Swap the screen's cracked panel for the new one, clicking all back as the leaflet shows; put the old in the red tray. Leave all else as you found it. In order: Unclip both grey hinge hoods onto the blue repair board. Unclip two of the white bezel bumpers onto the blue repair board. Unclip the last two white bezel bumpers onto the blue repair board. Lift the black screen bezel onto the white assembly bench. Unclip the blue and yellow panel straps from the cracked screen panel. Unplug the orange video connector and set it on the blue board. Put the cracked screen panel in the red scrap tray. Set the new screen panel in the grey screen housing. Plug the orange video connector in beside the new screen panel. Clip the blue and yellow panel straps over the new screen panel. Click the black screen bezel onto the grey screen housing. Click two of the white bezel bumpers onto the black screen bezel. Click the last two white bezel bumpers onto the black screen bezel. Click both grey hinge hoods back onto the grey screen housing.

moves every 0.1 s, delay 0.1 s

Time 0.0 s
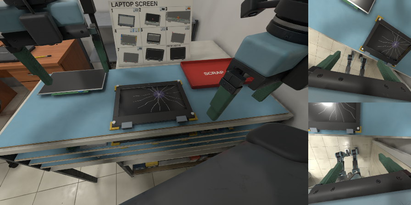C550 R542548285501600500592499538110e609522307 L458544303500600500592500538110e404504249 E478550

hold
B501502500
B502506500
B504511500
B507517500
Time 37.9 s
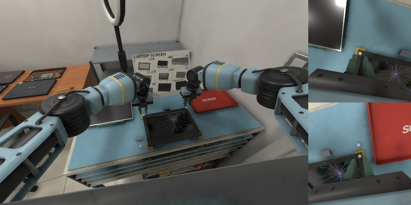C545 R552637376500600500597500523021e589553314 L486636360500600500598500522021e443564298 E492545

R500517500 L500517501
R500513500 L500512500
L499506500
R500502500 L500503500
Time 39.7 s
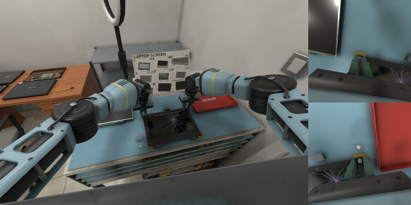C545 R552645376499600499597501523022e586558315 L486643361500600501598500522011e447568297 E492545

hold
R500503500500500500500
hold
hold
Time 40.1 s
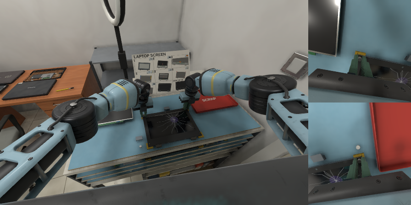C545 R552645376500600499597500522011e586558315 L486643361500600501598500522011e447568297 E492545

hold
R500503501503500500500 L500502501503500501500
R500503501507500501500 L500502501507500502500
R501503501508500502500e515492496 L500502501508500502500
R501503500507500502500 L500502501507500502500
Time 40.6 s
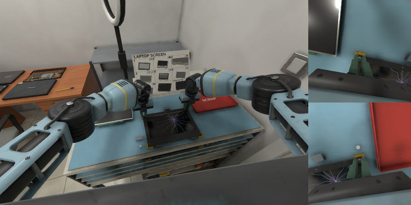C545 R552645376499600504597500522011e589557314 L486643361499600505598500522011e444567297 E492545

R501503500502500501500 L500502500502500501500
R500502500497500499500 L500501500497500499500
R500500500494500498500 L500499500494500498500
R500498500492500498500 L500497500492500498500
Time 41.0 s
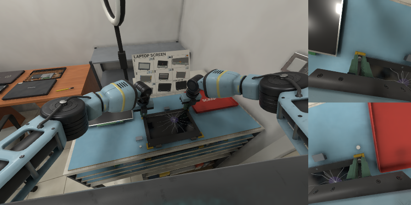C545 R552644376498600508597500522011e591555313 L486643361498600509598500522011e441566297 E492545

R500494500494500499500 L500494500494500499500
R500491500497500500500 L500492499497500500500
R500494500499500500500 L500494499
hold
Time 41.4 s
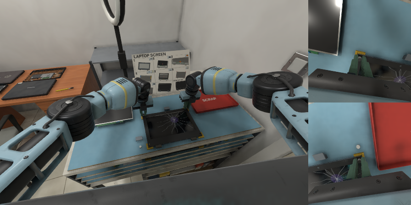C545 R552642375500600500597500523011e588556314 L486640360500600501598500522011e445566297 E492545

hold
hold
hold
hold
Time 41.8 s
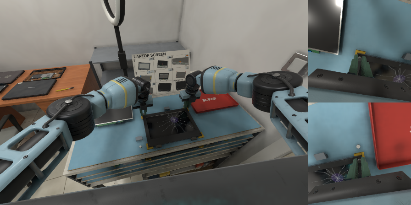C545 R552642375500600500597500523011e588556314 L486640360500600501598500522011e445566297 E492545

hold
L500502499
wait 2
L500500500
hold
R496500501 L498500497
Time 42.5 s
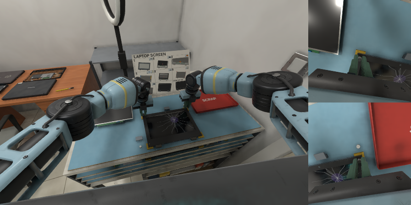C545 R552642375500600500597500523011e588556314 L485640360500600501598500522011e445566297 E492545

R488500504 L494499491
R478499508 L487498483
R469499512 L481500474
R468503512 L480505472
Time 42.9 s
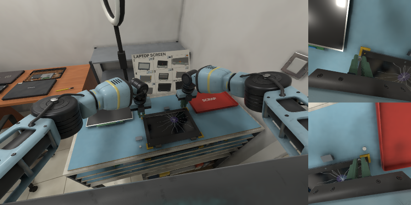C545 R545641378500600499597500523011e582557316 L482639355499600501598500522011e436565298 E492545

R478512508 L486514480
R491517504 L494518490
R498515502 L499516496
R500509501 L500509500
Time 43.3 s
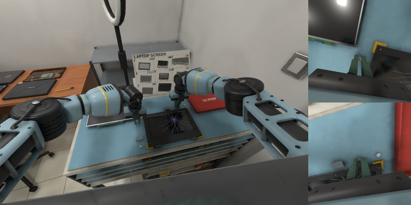C545 R537646381500600499597500523011e570562317 L477645347500600500598500522011e424566296 E492545

R500504500 L500504500
hold
R500501500
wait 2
R500501500500500500510 L500502500500500500510
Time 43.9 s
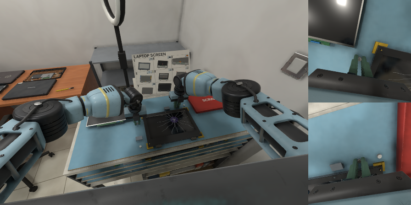C545 R537648381500600500597500523011e568564317 L477646348500600501598500522011e424567296 E492545

hold
hold
hold
R502500500
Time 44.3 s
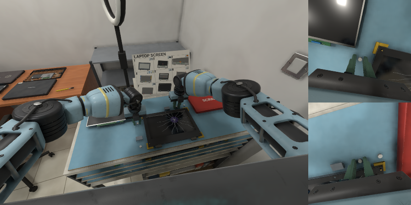C545 R537648381500600500597500523021e568564317 L477646348500600501598500522020e424567296 E492545

R502492500 L501496500
R500482500e507484502 L502488500
R497474491 L505477498
R495474477500500500479 L509471494500500500506
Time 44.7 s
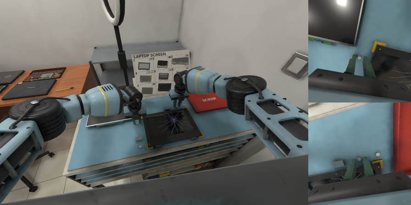C545 R537643380500600500597500523021e570561317 L477643347500600501598500522021e423566296 E492545

R493481464 L517476489
R490490455 L527485484
R488496450e524482495 L529493483
R488498449499500500500 L522496487
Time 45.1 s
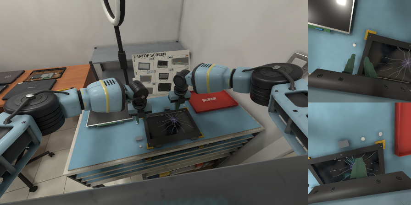C545 R533635364500600500597500523000e584550316 L486634342500600500598500521027e424561297 E492545

R489498456 L512498493
R491499466
R495499480
hold
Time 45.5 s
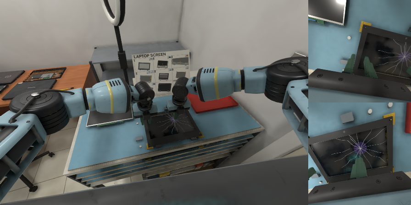C545 R529634347500600500597500523000e590545314 L491633339500600501598500522027e428560298 E492545

R500500499 L500500500
hold
hold
R499502500 L500502500
R499510500 L500508500
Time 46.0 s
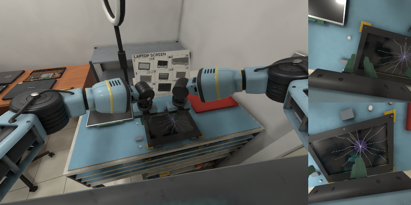C545 R529634346500600499597500523000e591545314 L491633339500600500598500522027e428560298 E492545

R500519500 L500515499
R500522500501500499500e493509502 L500519499500499500500
R499521500e493508502 L500521500
R499517500e495508502 L500517500500500500500
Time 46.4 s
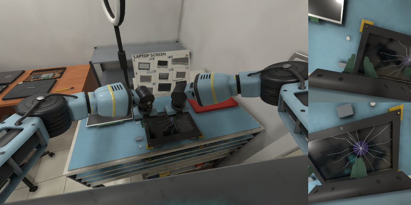C545 R529642346501600500597499523000e589549314 L491640339500600500597500522027e428563297 E492545

R500514499e498508501 L500512499
Re499503500 L501505500
L500502500
R501503500 L500502500
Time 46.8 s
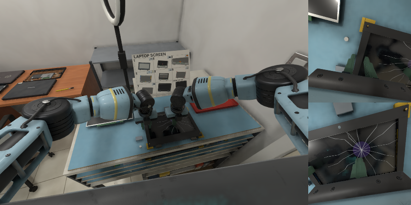C545 R529646346500600500597500523000e588551315 L491644339500600500598500522027e430566297 E492545

hold
hold
L500500501500500500473
hold
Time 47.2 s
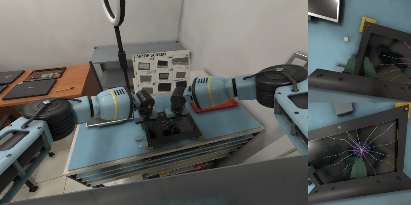C545 R529646346500600500597500523000e588551315 L491644339500600500598500522025e430566297 E492545

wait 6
L500499501
hold
hold
R501506500
R501508500
R501509500 L500497502
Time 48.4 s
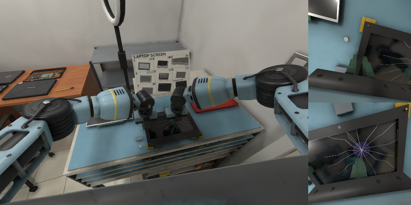C545 R529646346500600500597500523000e588551315 L491644339500600500598500522018e430566297 E492545

L500494502
L500492501
L500492501
hold
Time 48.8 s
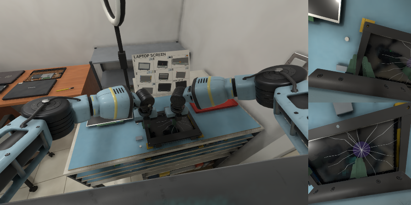C545 R529646346500600500597500523000e588551315 L491642340500600500598500522018e430565298 E492545

L501498501
hold
hold
R501500500 L499496501
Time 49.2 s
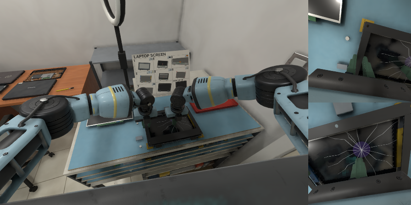C545 R529646346500600500597500523000e588551315 L491641339500600500597500522018e429565298 E492545

R501490500 L497492500
R500472500 L487492497
R499460500e507476497 L476495492e475491497
R499466499e505479497 L463499487
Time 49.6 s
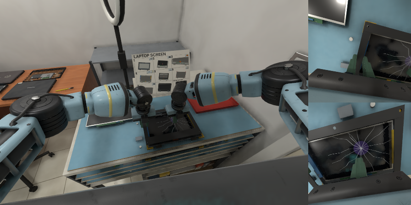C545 R529638346500600500597500523000e589548314 L487638338500600501598500522018e426563297 E492545

R500477499e504486498 L454501484
R500489500 L450501484
L449501483
R500499500 L450500483
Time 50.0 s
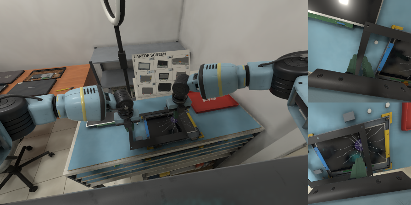C545 R529629345501600500597499523000e591541313 L467638331500600501598500522018e407560292 E492545

L451500482
L450500482
L450500483
L450500483
